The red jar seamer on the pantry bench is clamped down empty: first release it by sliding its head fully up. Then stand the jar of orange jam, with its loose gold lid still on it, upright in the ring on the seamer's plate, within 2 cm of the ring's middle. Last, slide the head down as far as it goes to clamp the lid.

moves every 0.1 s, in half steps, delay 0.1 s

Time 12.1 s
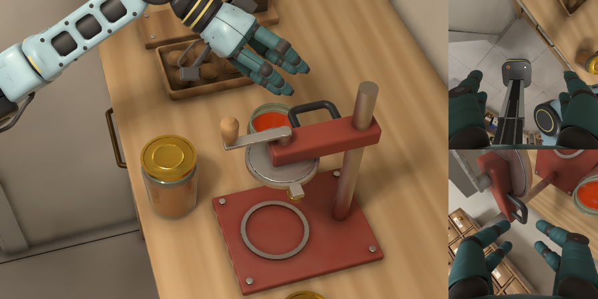C552 R521674418578553467481571568035t519475631i519526631m481525631r481475631e412675409 L413653458500600500587500451112t519566631i519434631m481434631r481566631e338615462

Re519516481
R494498498500500498500t500491500i500508500m500509500r500491500e521524473
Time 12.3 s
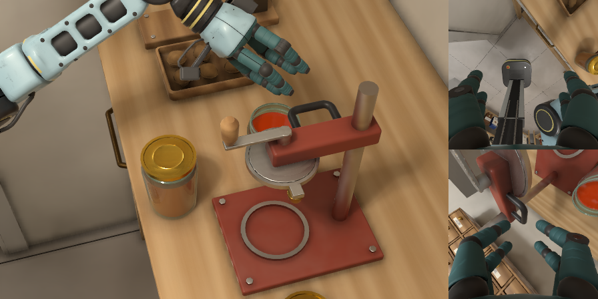C552 R521674418578553467481571568035t519475631i519526631m481525631r481475631e412676409 L413653458500600500587500451112t519566631i519434631m481434631r481566631e338615462

R486502501502502492500t500479500i500520500m500521500r500480500e507528476
R476504501503506482500t500470500i500531500m500531500r500469500e489534474
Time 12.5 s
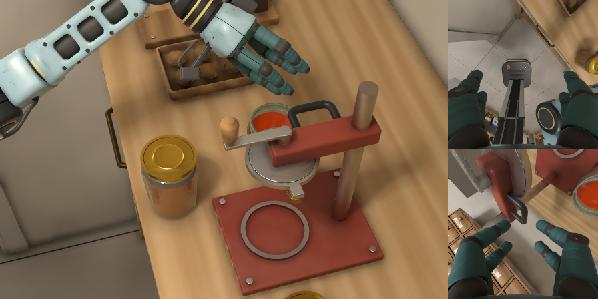C552 R521674418578552467482571568038t519473631i519527631m481527631r481473631e414677407 L413653458500600500587500451112t519566631i519434631m481434631r481566631e338615462

R460510502507510472500t500471500i500532500m500533499r500468500e473548467
R448516502511510464500t500482500i500523499m500523499r500477499e460558453
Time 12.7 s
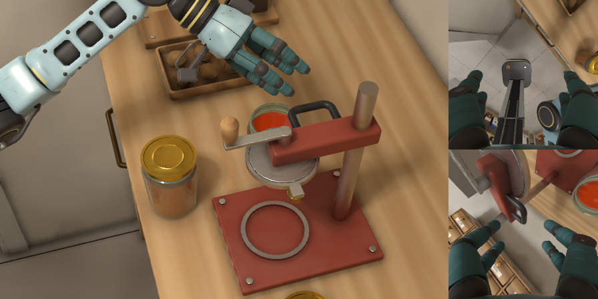C552 R520674418580550466484571569072t519455632i519543632m481543632r481457632e414680405 L413653458500600500587500451112t519566631i519434631m481434631r481566631e338615462

R436522500516508459500t500489500i500513499e454568440
R426528501524506457500e453572422
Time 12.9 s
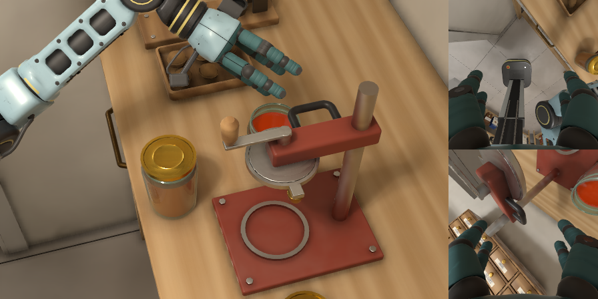C552 R516675419583544465493570571106t519438631i519561632m481562632r481439632e411684402 L413653458500600500587500451112t519566631i519434631m481434631r481566631e338615462

R416532499530502459500e454572408
R406538500537498461500e448568398
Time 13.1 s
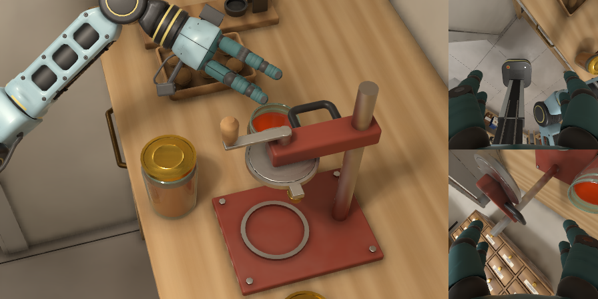C552 R511677419587536466502566575112t519434632i519566631m481566631r481435631e407690397 L413653458500600500587500451112t519566631i519434631m481434631r481566631e338615462

R396546498539492467500e444560388
R384554496541488470500e428550387
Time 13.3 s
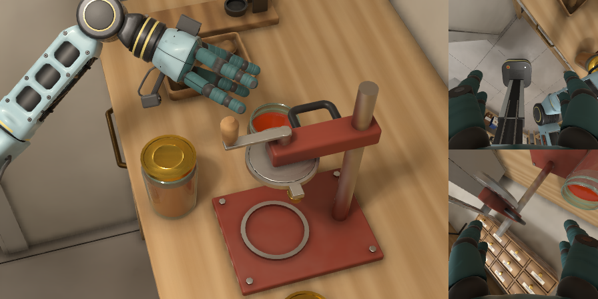C552 R504680419590529469509559581112t519433632i519566631m481566631r481435631e403696389 L413653458500600500587500451112t519566631i519434631m481434631r481566631e338615462

R376562491541484476500e421540377
R371572485541480482500e427530363
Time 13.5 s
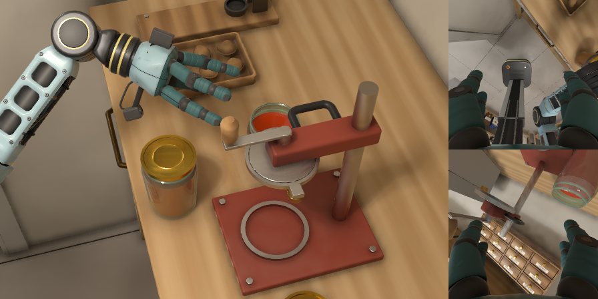C552 R496684419594524474511548587112t519433632i519566631m481566631r481435631e398700380 L413653458500600500587500451112t519566631i519434631m481434631r481566631e338615462

R371582479538478493500e429516359
R377590475536480501500e427502367
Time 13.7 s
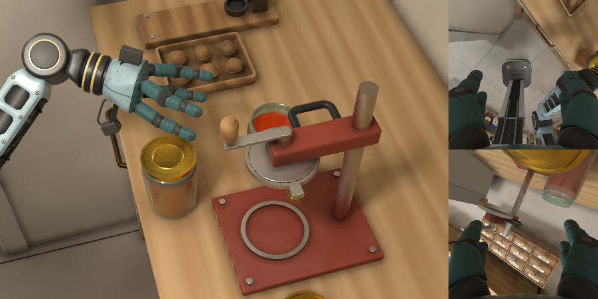C552 R486689418596521482509538592112t519433632i519566631m481566631r481435631e391703369 L413653458500600500587500451112t519566631i519434631m481434631r481566631e338615462

R385596470539486513500e424488389
R397598468539492521500e444484404
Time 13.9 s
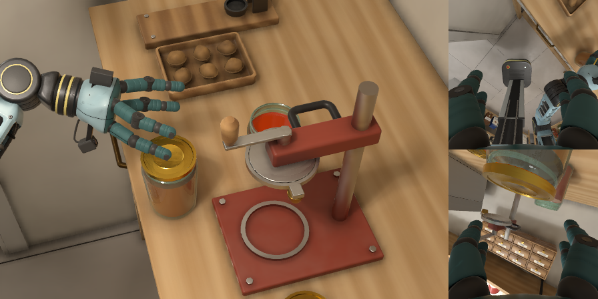C552 R476696417597522490503528596112t519433632i519566631m481566631r481435631e385704358 L413653458500600500587500451112t519566631i519434631m481434631r481566631e338615462

R409592469537498527500e461482421
R421582475533502529500e470484439
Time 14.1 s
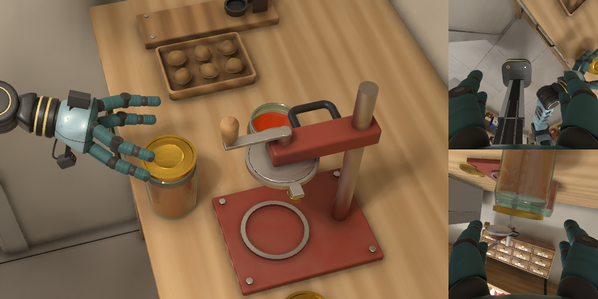C552 R468703414596527496499518598112t519433632i519566631m481566631r481435631e380703350 L413653458500600500587500451112t519566631i519434631m481434631r481566631e338615462

R439566480525504525500
R455548486517504519500
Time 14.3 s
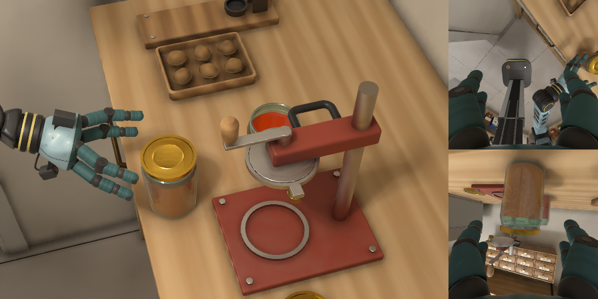C552 R461711412594534499498508600112t519433632i519566631m481566631r481435631e377701344 L413653458500600500587500451112t519566631i519434631m481434631r481566631e338615462

R474528491510502512500
hold
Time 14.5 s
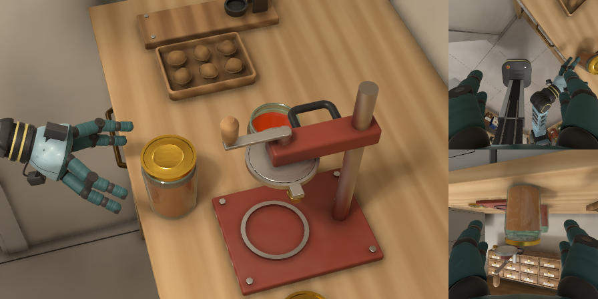C552 R457715411592540500499502600112t519433632i519566631m481566631r481435631e375700341 L413653458500600500587500451112t519566631i519434631m481434631r481566631e338615462

hold
hold
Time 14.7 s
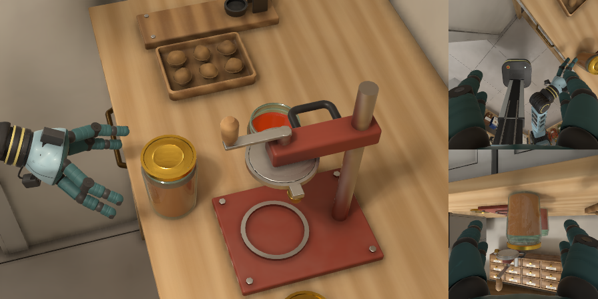C552 R455717411591542501499500600112t519433632i519566631m481566631r481435631e374700340 L413653458500600500587500451112t519566631i519434631m481434631r481566631e338615462

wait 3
R498500500
hold
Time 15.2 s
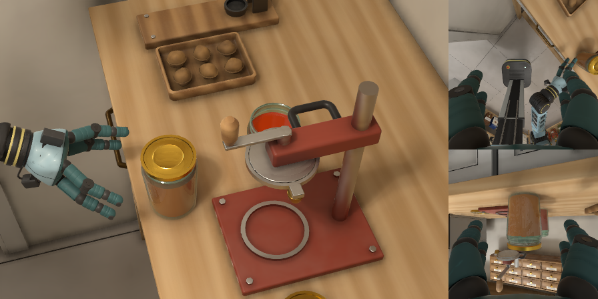C552 R455717411591542501499500600112t519433632i519566631m481566631r481435631e374700340 L413653458500600500587500451112t519566631i519434631m481434631r481566631e338615462

hold
hold
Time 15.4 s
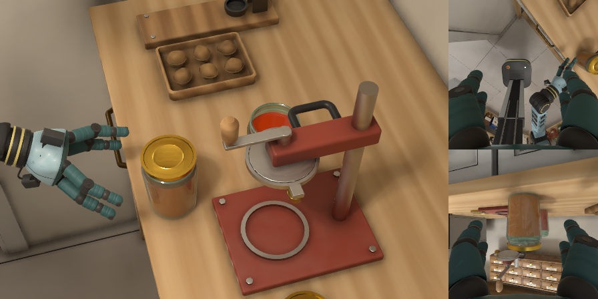C552 R455717411591542501499500600112t519433632i519566631m481566631r481435631e374700340 L413653458500600500587500451112t519566631i519434631m481434631r481566631e338615462

R516502499
R534506499
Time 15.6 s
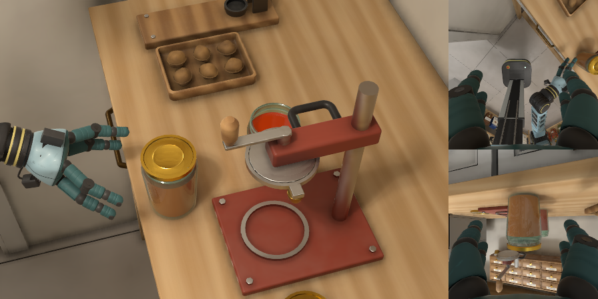C552 R455717411591542501499500600112t519433632i519566631m481566631r481435631e374700340 L413653458500600500587500451112t519566631i519434631m481434631r481566631e338615462

R558510500
R574512501
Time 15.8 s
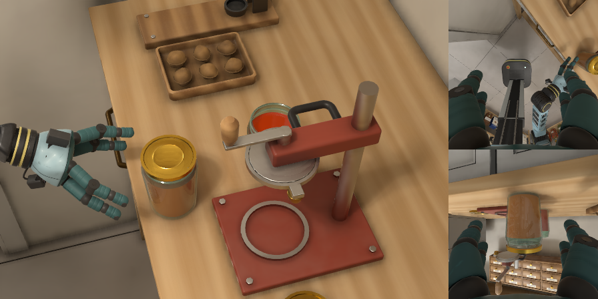C552 R459718411591542501499500600112t519433632i519566631m481566631r481435631e375700341 L413653458500600500587500451112t519566631i519434631m481434631r481566631e338615462

R580512501
R580512501e551514522
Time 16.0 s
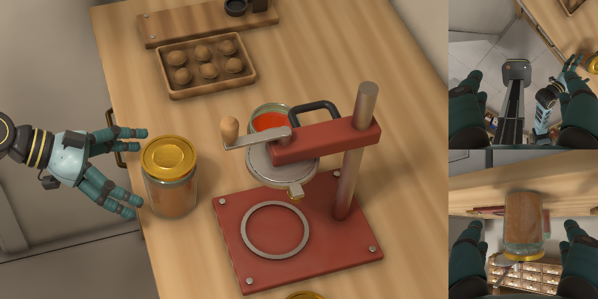C552 R465719411591542501499500600112t519433632i519566631m481566631r481435631e378701343 L413653458500600500587500451112t519566631i519434631m481434631r481566631e338615462

R568510499e547512516
R554508500e539508513
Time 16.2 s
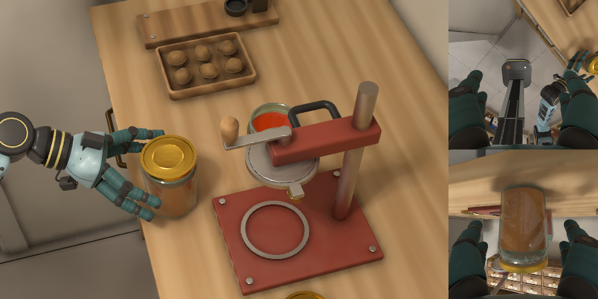C552 R471720411591542500499500600112t519433632i519566631m481566631r481435631e381703345 L413653458500600500587500451112t519566631i519434631m481434631r481566631e338615462

R532502499
hold
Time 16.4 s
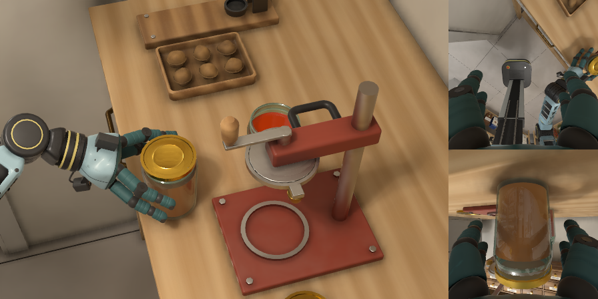C552 R476721411591542501499500600112t519433632i519566631m481566631r481435631e385703346 L413653458500600500587500451112t519566631i519434631m481434631r481566631e338615462

hold
hold
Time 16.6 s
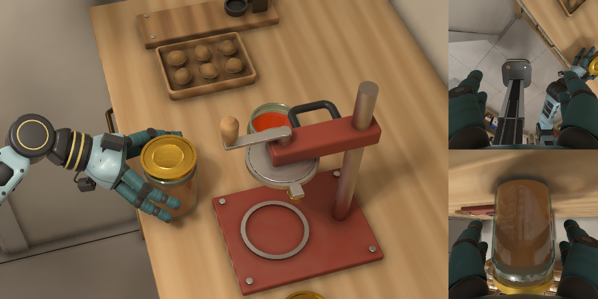C552 R477721411591542501499500600112t519433632i519566631m481566631r481435631e386704346 L413653458500600500587500451112t519566631i519434631m481434631r481566631e338615462

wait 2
Rt500512499i500488500m500488500r500512500
hold
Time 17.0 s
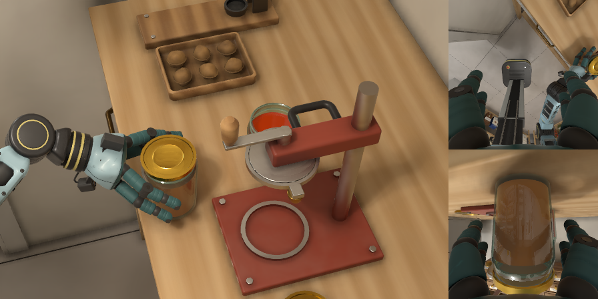C552 R477721411591542501499500600112t519433632i519566631m481566631r481435631e386704346 L413653458500600500587500451112t519566631i519434631m481434631r481566631e338615462

Rt500510499i500489500m500489500r500511500
Rt500511499i500490499m500490499r500511499
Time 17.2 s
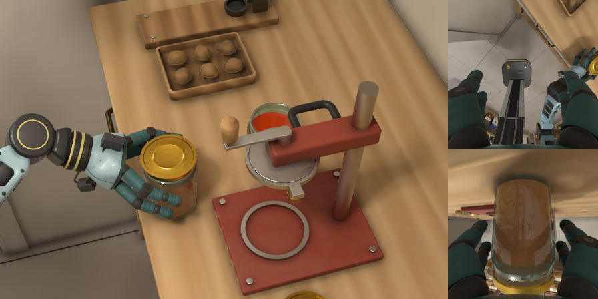C552 R477721411591542501499500600099t519443632i519558632m481558632r481443631e386704346 L413653458500600500587500451112t519566631i519434631m481434631r481566631e338615462

Rt500512500i500489500m500490500r500511500
Rt500512500i500489500m500489500r500512500
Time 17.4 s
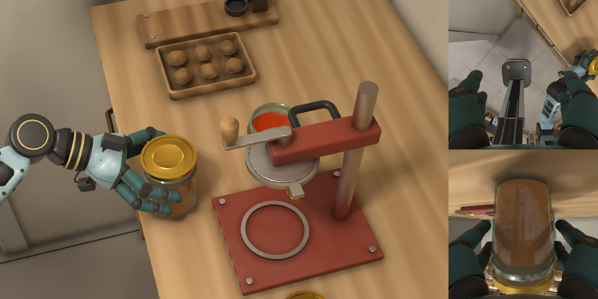C552 R477721411591542501499500600088t519448631i519553631m481552632r481448631e386704346 L413653458500600500587500451112t519566631i519434631m481434631r481566631e338615462

Rt500506501r500509501
Rt500518499i500474498m500470498r500528498
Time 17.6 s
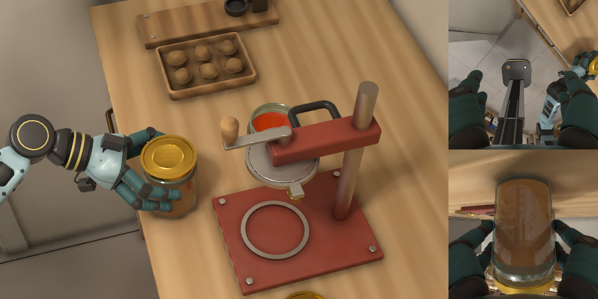C552 R477721411591542501499500600078t519453631i519547631m481550631r481452631e386704346 L413653458500600500587500451112t519566631i519434631m481434631r481566631e338615462

Rt500531496i500455491m500451491r500546491
Rt500535494i500450487m500446487r500551487
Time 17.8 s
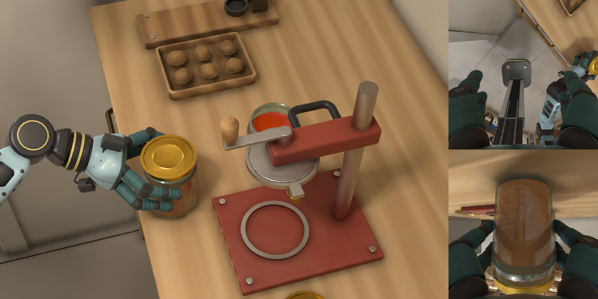C552 R477721411591542501499500600075t519454631i519546631m481549631r481454631e386704346 L413653458500600500587500451112t519566631i519434631m481434631r481566631e338615462

R498490500m500446486
R500472498500502500500m500447487
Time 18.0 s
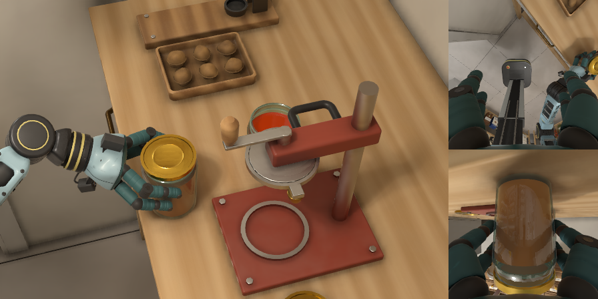C552 R477721411591542501499500600074t519455631i519545631m481549631r481456631e386704346 L413653458500600500587500451112t519566631i519434631m481434631r481566631e338615462

R513458485500504500500r500548487
R533448467500508498500i500450486
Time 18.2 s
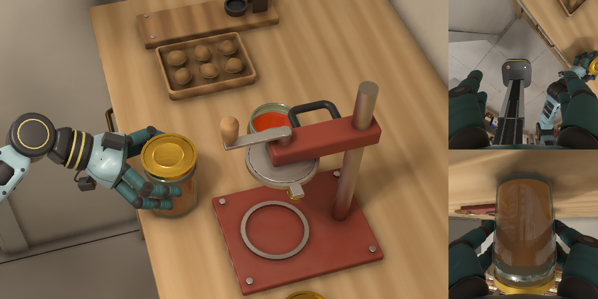C552 R477720411590543501499500600074t519455631i519546631m481549631r481456631e386704346 L413653458500600500587500451112t519566631i519434631m481434631r481566631e338615462

R556454448500512498500e530504503 L494498496
R576464437500516498500e542504504
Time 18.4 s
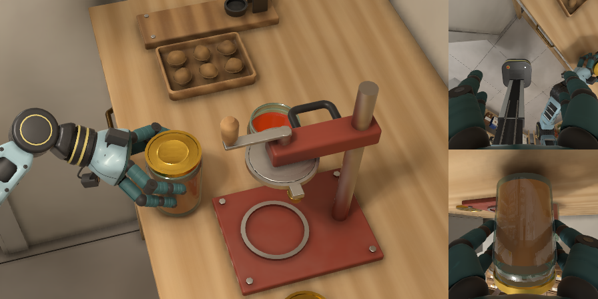C552 R480716409590543499501500600074t519455631i519546631m481549631r481456631e387704347 L413653459500600500587500451112t519566631i519434631m481434631r481566631e338615462

R590478435500520498500e554504510
R598486440500520500500e561504520
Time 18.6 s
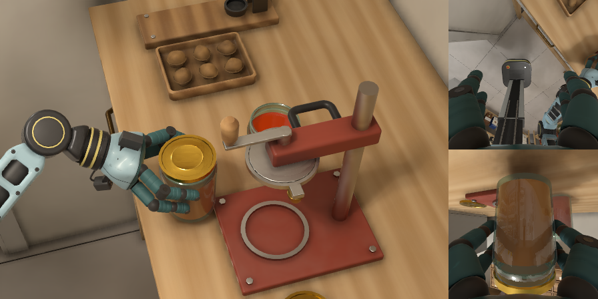C552 R487714404590542495506500600074t519455631i519546631m481549631r481456631e390704347 L413653458500600500587500451112t519566631i519434631m481434631r481566631e338615462

R604492450500520500500e569502527
R609492460500520500500e575500537
